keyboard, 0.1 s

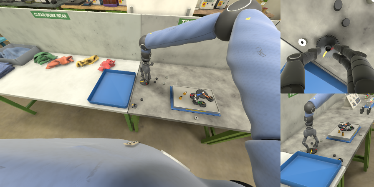R 44 664 658, 0 100 1, 48 1 -88, 37, tips 0 -30 177, 15 29 178, -15 29 178. Base. Camera 706, 0 81 58, 100 0 0

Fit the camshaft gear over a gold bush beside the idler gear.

> f4 x1
